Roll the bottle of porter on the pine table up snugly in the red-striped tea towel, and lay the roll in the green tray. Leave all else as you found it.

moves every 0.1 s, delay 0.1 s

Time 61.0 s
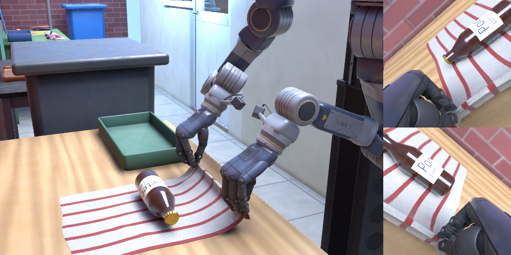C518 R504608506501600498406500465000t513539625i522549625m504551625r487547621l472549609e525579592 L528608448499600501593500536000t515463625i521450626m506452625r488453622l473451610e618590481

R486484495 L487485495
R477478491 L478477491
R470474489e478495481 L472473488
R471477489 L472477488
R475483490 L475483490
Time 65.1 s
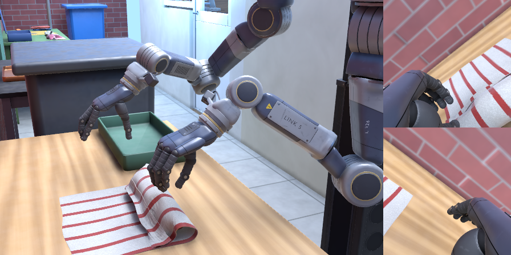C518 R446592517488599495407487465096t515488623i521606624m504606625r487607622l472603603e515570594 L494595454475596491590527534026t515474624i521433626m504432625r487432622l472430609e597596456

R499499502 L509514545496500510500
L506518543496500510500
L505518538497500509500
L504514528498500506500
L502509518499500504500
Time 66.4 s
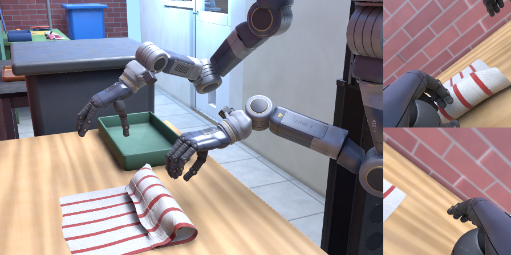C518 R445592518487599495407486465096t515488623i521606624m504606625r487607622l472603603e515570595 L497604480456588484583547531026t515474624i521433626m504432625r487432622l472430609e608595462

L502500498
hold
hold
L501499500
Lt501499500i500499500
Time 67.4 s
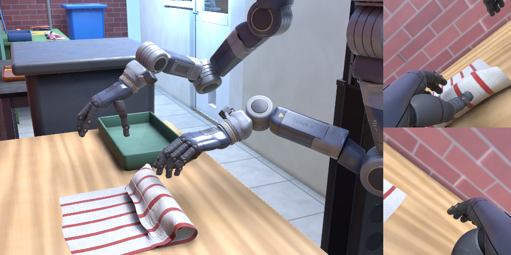C518 R446592518487599495407486465096t515488623i521606624m504606625r487607622l472603603e515570594 L497604479456588484583547531042t565441609i524382618m503384626r486405624l468418609e609595462

Lt488466474i502484486r498467481l494470482
Lt489486490i501493493m501492491l498486489
Lt492496499m500495494r499493493l499493493
Lt496498499l499495495
hold
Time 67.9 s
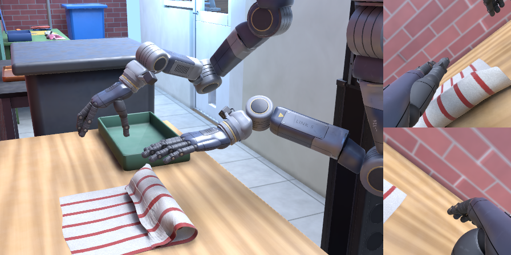C518 R446592518487599495407486465096t515488623i521606624m504606625r487607622l472603603e515570594 L497604479456588484583547531029t557397575i527357597m504347603r483357600l461380588e609595462

hold
Lr500499499
hold
L501506500
L500514500
L500524500
L499532499
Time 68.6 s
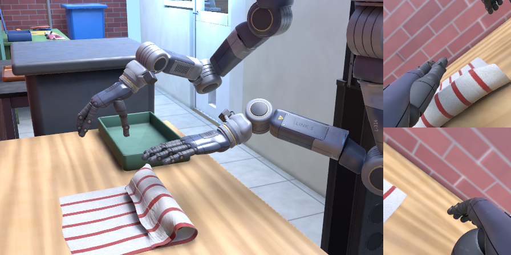C518 R446592518487599495407486465096t515488623i521606624m504606625r487607622l472603603e515570594 L496609480456588484583547531029t556396574i527357597m504347602r482355597l460377585e611595464

L500531499
L500524499
L495513497
L486504494
L474502490r500501501
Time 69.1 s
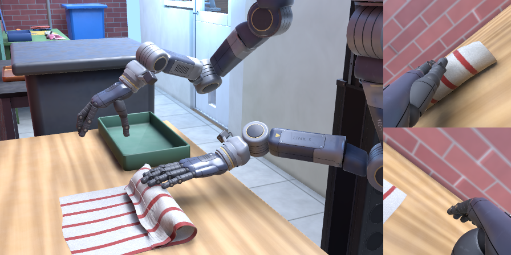C518 R446592518487599495408486465096t515488623i521606624m504606625r487607622l472603603e515570594 L495621479456588484582547531030t556396574i527355595m504347602r482354597l460377585e612594465

L463501486
L457500484
L456500483l501503503
L456501483t499501502l500501501e450492475
L455501483t500501503
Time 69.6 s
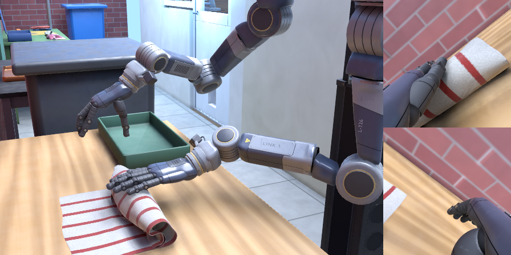C518 R446592518487599495408486465096t515488623i521606624m504606625r487607622l472603603e515570594 L473621471456588484582547531028t555395572i527357597m504347602r482355598l460378586e585594450

L455503482t499501503l500499499
L455504483t501502504
L456504483
L458505484t502502502
L467506487t500501501
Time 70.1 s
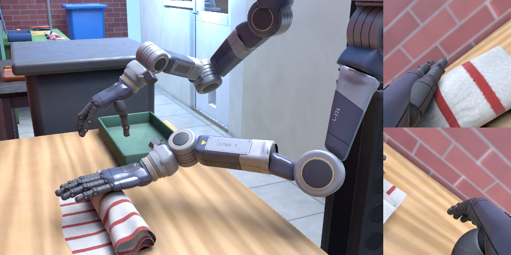C518 R446592518487599495408486465096t515488623i521606624m504606625r487607622l472603603e515570594 L448620461456588484582547532029t554396576i527357597m504347602r482355598l460377585e562585444

L477505491t502501500
L489499496
L499491500t503501499
L510486504t502500499
L521486507t500499499e514507496
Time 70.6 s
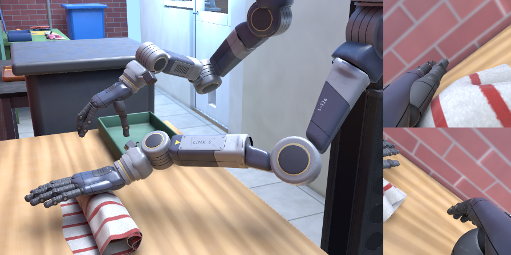C518 R445592518487599495407486465096t515488623i521606624m504606625r487607622l472603603e515570594 L439619457457589484583546532030t556397576i527357597m504347602r482355598l460377585e556582443

L532492511
L539497514
L543500516t500500499
L543500515
L536503512t499500500
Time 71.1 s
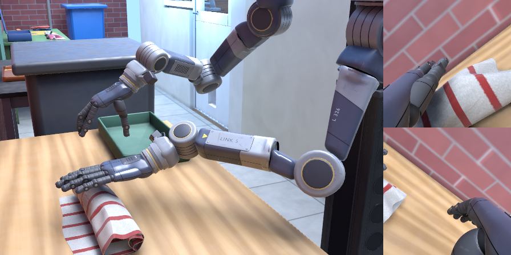C518 R446592518487599495407486465096t515488623i521606624m504606625r487607622l472603603e515570594 L458615465456588484582547532029t556396574i527357597m504347602r482355598l460377585e575591446

L527508510
L516513505
L507515502
L496511498
L486505495
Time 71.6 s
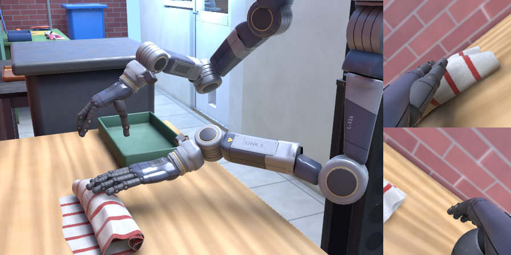C518 R446592518487599495407486465096t515488623i521606624m504606625r487607622l472603603e515570594 L467620468456588483582547532029t555396575i527357597m504347602r482355598l460377585e582594449

L474502490
L464501486e463486487
L458500484l500502503
L456500483
L456501483t501501501l500501501
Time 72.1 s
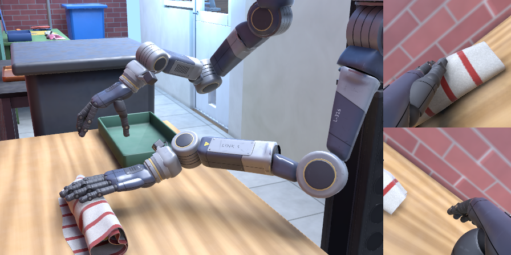C518 R446592518487599495407486465096t515488623i521606624m504606625r487607622l472603603e515570594 L449621462456588484582547531028t554395573i527357597m504347602r482355597l460377585e563586443

L456502483t502502502l500499498
L457503484t503502503l500499498
L458505484l500498498
L466505487t503503503
L478504491t503503503l500498497
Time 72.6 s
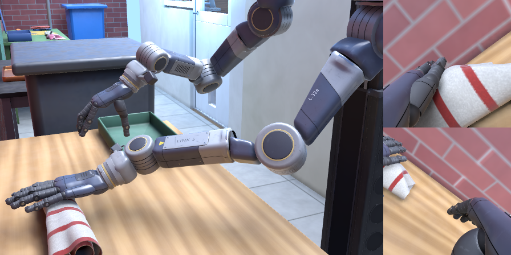C518 R446592518487599495408486465096t515488623i521606624m504606625r487607622l472603603e515570594 L425620452456588484582547532029t555396574i527357597m504347602r482355597l460378587e543571447

R499500494 L490498495
R497500485500499500500 L500489498
R494499474500498500500 L509481495t501500499
R492498463500497500500 L517477488t499499498l499498498e517513478
R491499455500497500500 L527482478t499498498e525517474
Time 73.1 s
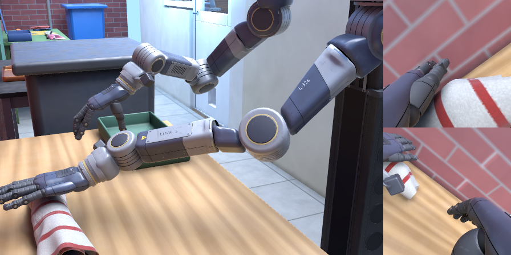C518 R444592512487599495408486464096t515488623i521606624m504606625r487607622l472603603e511569590 L422616450456589484583547532031t557398576i527357597m504347602r482355597l461378587e542570446

R490499452500497500500 L534488470t499499499l499498497e533521474
R488499452500497501500 L537492466e537521478
R488500451500496501500 L538493466l500500499e538519482
R489500452 L538493466l500501501e538516485
R490501452499497501500 L538493465e537514488
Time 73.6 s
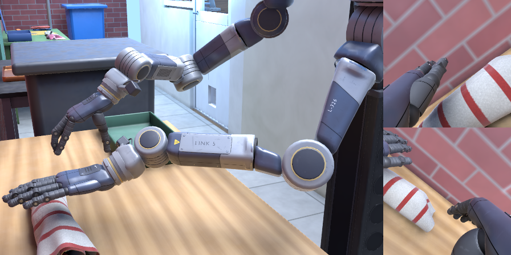C518 R437593483488599495411487457096t515488623i521606624m504606625r487607622l472603603e496560567 L441609433456588484582547531029t556396574i527357597m504347602r482355597l460377584e565583432

R492503452499497501500 L537493465e536511492
R494507452 L537493466e534509494
R497509454 L537493466
R499511458 L537493465
R500509467 L537493466
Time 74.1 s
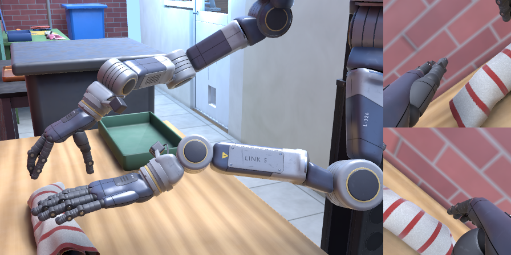C518 R434595460488599494412487455096t515488623i521606624m504606625r487607622l472603603e493555548 L460605416456588484582547531029t556396574i527357597m504347602r482355597l460377585e581588430

R501506478 L536493468
R500503489 L525495479
L510498492
R500500501500499500500
hold
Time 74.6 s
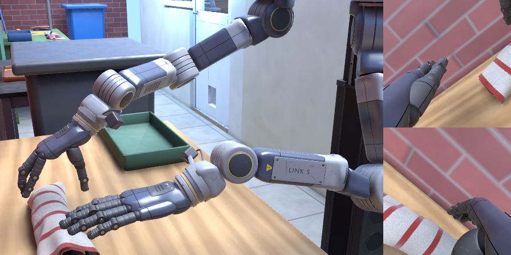C518 R434599448488599494412486455096t515488623i521606624m504606625r487607622l472603603e495553537 L474603403456588484582547531029t556396574i527357597m504347602r482355597l460377585e593590431

hold
hold
hold
hold
R501500503 L501498502
hold
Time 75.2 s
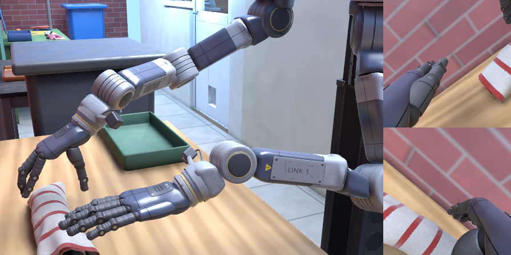C518 R434599448488599494412486454096t515488623i521606624m504606625r487607622l472603603e495553537 L474603403456588484583547531029t556396574i527357597m504347602r482355597l460377585e593590431

hold
hold
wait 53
R496502499t500507502i500497501m500497500r500497500l500497502
R492507497i500495501m500495500r500495500l500496502
R492514497m500495500l500496502
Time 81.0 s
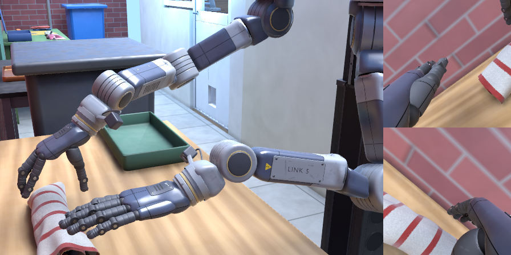C518 R432600448488599494412486454096t515491624i521604625m504604625r487605622l473601604e495552535 L474602403456588484583547531029t556396574i527357597m504347602r482355597l460377585e593590431

R494520499i500496500m500495500r500496500
R497523500t500506501i500498501m500499500r500497500e505502492
R500524501t500501500i500499500m500498500e504503493
R501520502t500504501i500497500 Le500498496
R501514501t500508501i500495500m500497500r500499500
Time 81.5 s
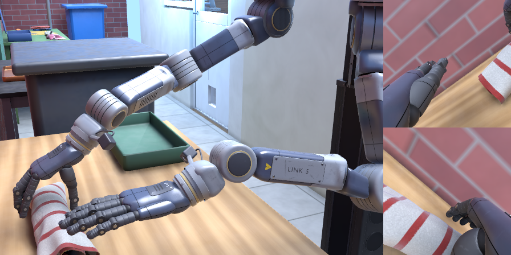C518 R430612447488599494412487454086t515497625i521598626m504599625r487600622l473596606e498554531 L474603403456588484583547532029t556396574i527357597m504347602r482355597l460377585e593590430

R501506501t500498499i500501499m500499500
Rt500495499
R501499502i500503500m500501500
hold
Rt500504500i500494500m500496500r500496500l499496502
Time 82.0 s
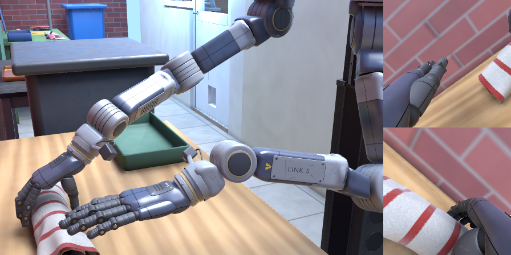C518 R430614447488599494412486454088t515495625i521599625m504598625r487599622l473597606e498554531 L474603403456588484583547532029t556396574i527357597m504347602r482355597l460377585e593589430

Ri500495500m500495500r500495500l499495502
Rt500504500i500496500m500495500r500495500l500495502
Rt500504500i500495500m500495500r500495500l500497501
Rt500504500m500495500r500495500l500493501
Rt500504500i500496500m500495500r500495500
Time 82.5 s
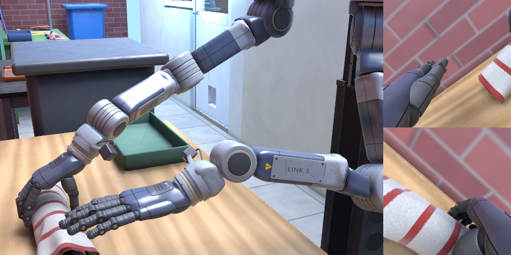C518 R430614447488599494412486454074t515502625i521590626m504591625r487592622l472590609e498554531 L474603403456588484583547532029t556396574i527357597m504347602r482355597l460377585e593589430

Rt500503500i500495500m500495500r500495500l500495500
Rt500504500m500495500r500495500l500496500
Ri500496500m500495500r500495500l500496500
Rt500504500i500495500m500495500r500495500l500496500
Ri500495500m500495500r500495500l500495500
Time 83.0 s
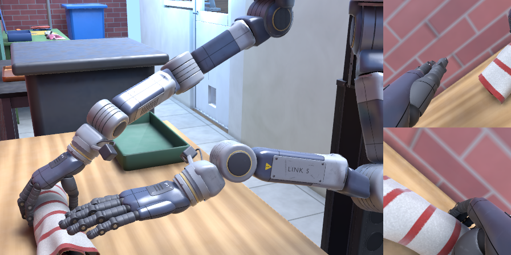C518 R430614447488599494412486454064t515505625i521585625m504584625r488584622l472582609e498554531 L474603403456588484583547532029t556396574i527357597m504347602r482355597l460377585e593589430

Rt500504500i500495500m500495500r500495500l500495500
Rt499500500i500495500m500495500r500495500l500495500
Ri500495500m500495500r500495500l501495500
Ri500495500m500495500r500495500l501495500
Rt500501500i500495500m500494500r500495500l500495500
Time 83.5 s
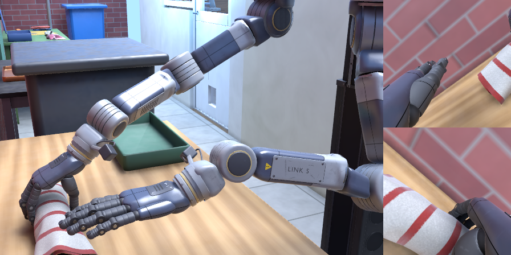C518 R430614447488599494412486454061t515502624i521579626m504577626r487577622l472576609e498554531 L474603403456588484583547532029t556396574i527357597m504347602r482355597l460377585e593589430

Ri500494500m500494500r500495500l500495500
Rm500494499r500494500l500495500
Rt499503500i500494499m500493499r500494500l500495500
Ri500493499r500494500l500495500
Rt498503500m500494499r500493499l501494500
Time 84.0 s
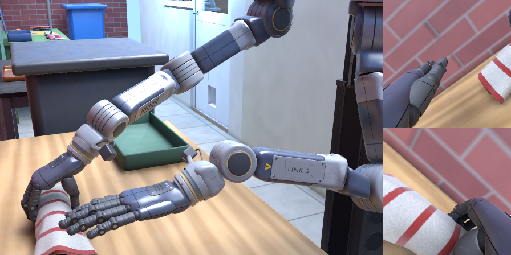C518 R430615447488599494412486454060t517499624i521575626m504573626r487572622l472571609e498554531 L474603403456588484583547532029t556396574i527357597m504347602r482355597l460377585e593589430

Rt498511501i500496499m500497499r500496499l501499500
Rt499526500i500489498m500494498r501495498
Rt500541496i500482495m501490496r501494498
Rt500544495i500480495m501489496
Rt500544495i499479495m501488496r500494498l500498500
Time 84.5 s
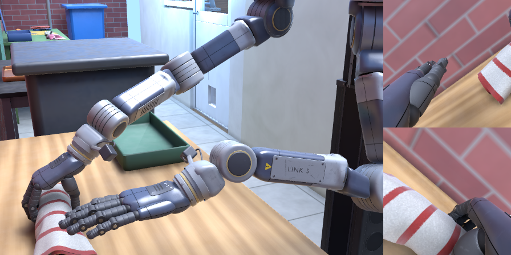C518 R430615447488599494412486454059t518499624i521574625m504572626r487571622l472570610e498554531 L474603403456588484583547532029t556396574i527357597m504347602r482355597l460377585e593590430

Rt500543494
Rm500487496
R501496501t500543494i500478494r501494499
R501489501i500477494l500497500
R501480501m501486496
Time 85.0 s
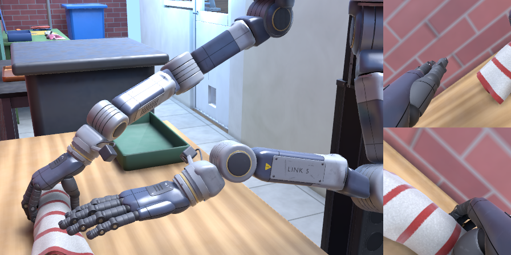C518 R430615447488599494412486454057t519501624i520575626m503573626r487571622l472570610e498554531 L474603403456588484583547532029t556396574i527357597m504347602r482355597l460377585e593590430

R502471503
R503466508m501486495
R505466519
R509469531
R512473541e494507544
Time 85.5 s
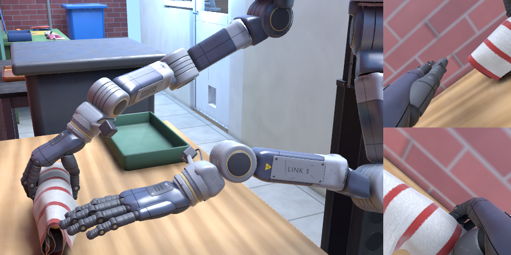C518 R431601451487599494412486454057t519501624i520575626m504573626r487571622l472570610e495553538 L474603403456588484583547532029t556396574i527357597m504347602r482355597l460377585e594590430

R513475546e497507546
R514481549e501508546
R515485549e506510545
R515490550500500498500e511512543
R515493550e514511542
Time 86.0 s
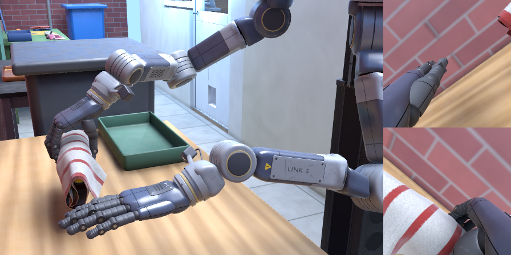C518 R437590478487599494412486454057t519501624i520575626m504573626r487571622l472569610e496560568 L474603403456588484583547531029t556396574i527357597m504347602r482355597l460377585e594590430

R515495550e518511541
R515497551e522511539
R515498551e525511537
R514498551501500499500e527510535
R514498550e529508533
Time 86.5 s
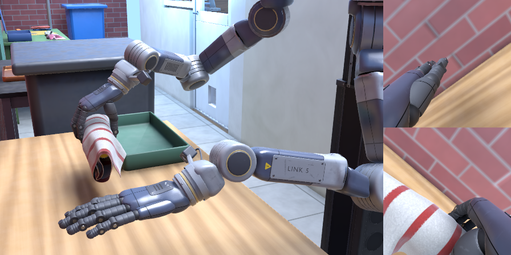C518 R444589503488599494412487454057t519501624i520575626m504573626r487571622l472569610e506566587 L474602403456588484583547531029t556396574i527357597m504347602r482355597l460377585e593589430

R514498550e531507532
R515498551e533505529
R515497551500500499500e535504527
R514497551e536502524
R514498551501500498500e536501521
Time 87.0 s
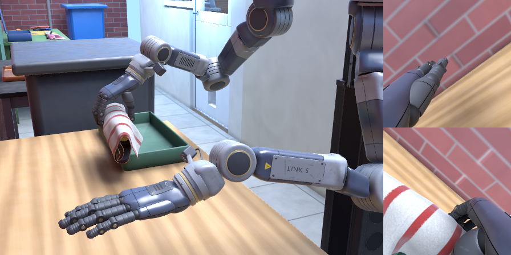C518 R451589531489599494412487454057t519501624i520575626m504573626r487571622l472569610e525570604 L474602403456588484583547531029t556396574i527357597m504347602r482355597l460377585e593590430

R515498550e536500518 L501500500
R515498550e536499516
R514500549e536499513
R513503547e534499509
R512512540e530502503
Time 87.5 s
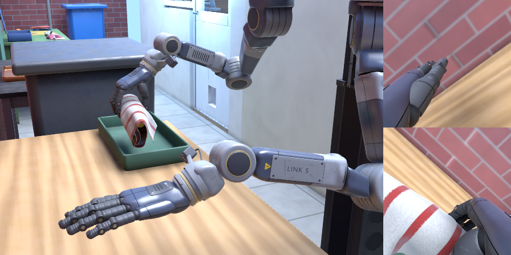C518 R457590559490599495412489454057t519501624i520575626m504573626r487571622l472569610e546571613 L474603404456588484583547531029t556396574i527357597m504347602r482355597l460377585e593589430

R510519532e526505498
R507518522e518505496
R504513513e510504497
R503507506e504502499
Re500500501
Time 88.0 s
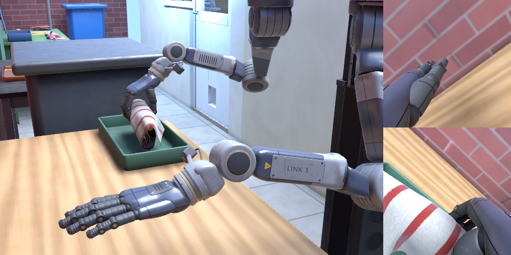C518 R461599575490599495412489454057t520501624i520575626m504573626r487571622l472569610e560574612 L474603404456588484583547531029t556396574i527357597m504347602r482355597l460377585e593590430

hold
hold
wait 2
R501497499
R501496498
hold
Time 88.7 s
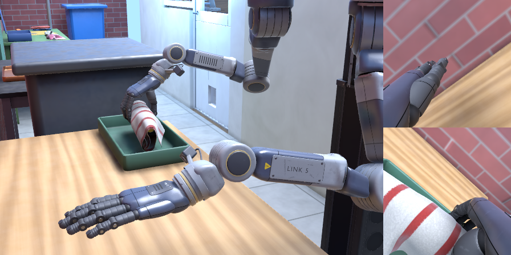C518 R461600575490599495412489454057t520501624i520575626m504573626r487571622l472569610e559574612 L474603404456588484583547531029t556396574i527357597m504347602r482355597l460377585e593590430

R502497499
hold
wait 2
R501504500
R501512500
R501517500e504513485
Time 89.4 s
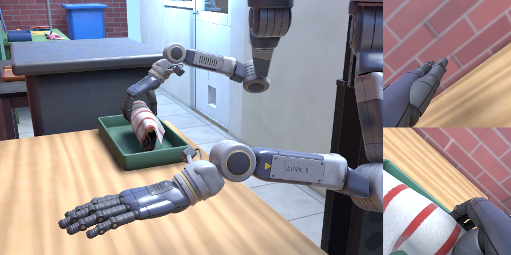C518 R461600575490599495412489454057t520501624i520575626m504573626r487571622l472569610e560574612 L474603404456588484583547531029t556396574i527357597m504347602r482355597l460377585e593590430

R502519499e503527467
R502519499e502528463
R502515499e501520471
R502510500e500512481
R502506500e499507488
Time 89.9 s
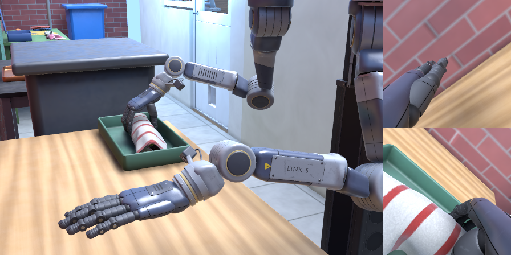C518 R461611575490599495412489454057t520501624i520575626m504573626r487571622l472569610e562585597 L474603403456588484583547531029t556396574i527357597m504347602r482355597l460377585e593589430

hold
R501499500
hold
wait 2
R501499500t498541495i500478495m500487496r500495499l501498500
Rt497528499i500491499m500498499r500504500l500507501
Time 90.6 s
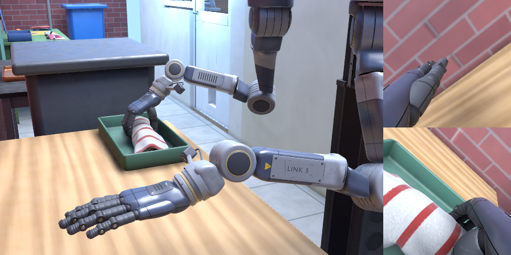C518 R462613575490599495412489454057t520501624i520575626m504572626r487571622l472569610e562587594 L474603403456588484583547531029t556396574i527357597m504347602r482355597l460377585e593590430

Rt496507502i500511501m500515500r500519501l498520499
Rt496495500i501521499m500521499r500525500l500525496
Rt498491499i501520498m500520498r500520499l501517496
Rt499490499
Rt500496500i500504500m500505500l501504499
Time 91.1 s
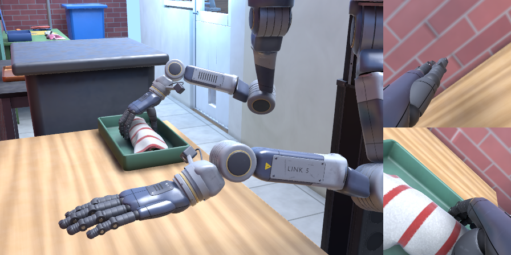C518 R462613575490599495412489454083t515498624i521597625m504595625r487597622l472595607e562587594 L474603403456588484583547531029t556396574i527357597m504347602r482355597l460377585e593589430

Ri500499500l500503499
R501498500t500501500
R501491500i500499500e496502497
R501483499e492504494
R501474499e488503495
R501467500e484500499
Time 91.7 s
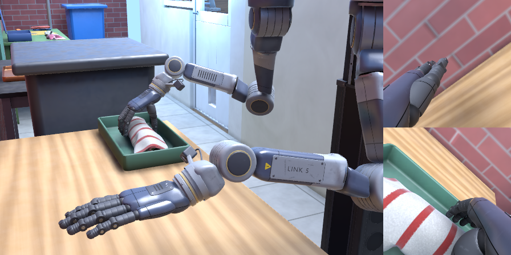C518 R462608574491599495412489454086t515496624i521598625m504598625r487598622l472598606e559588592 L474603403456588484583547531029t556396574i527357597m504347602r482355597l460377585e593590430

R501463500e482498502
R501463501e480495507
R501464500
R501467500
R501475500
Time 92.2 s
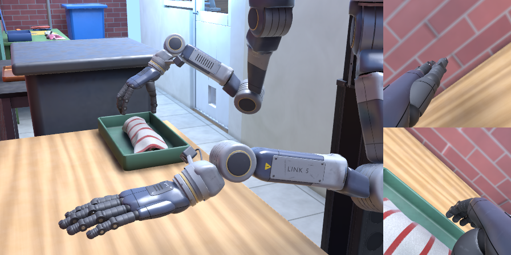C518 R462589575491599495412489454086t515496624i521597625m504598625r487598622l472598606e550585597 L474603403456588484583547531029t556396574i527357597m504347602r482355597l460377585e593590430

R501484500
R501493500
hold
hold
hold
hold
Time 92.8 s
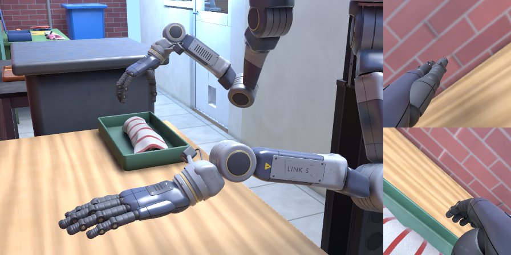C518 R462583575491599495412489454086t515496624i521597625m504598625r487598622l472598606e548583600 L474603403456588484583547531029t556396574i527357597m504347602r482355597l460377585e593590430

hold
R501500501
hold
hold
hold
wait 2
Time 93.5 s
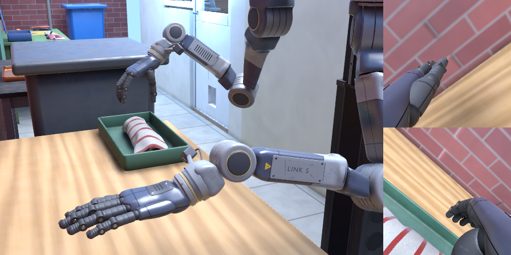C518 R462584575491599495412489454086t515496624i521597625m504598625r487598622l472598606e548583600 L474603403456588484583547531029t556396574i527357597m504347602r482355597l460377585e593590430

hold
hold
hold
hold
hold
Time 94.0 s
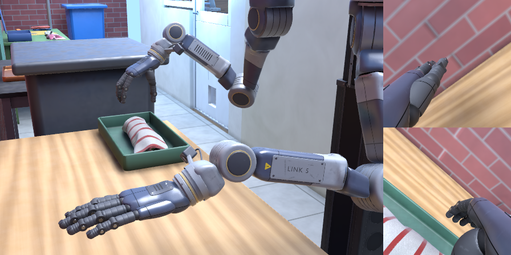C518 R462584575491599495412489454086t515496624i521597625m504598625r487598622l472598606e548583600 L474603403456588484583547531029t556396574i527357597m504347602r482355597l460377585e593590430

done
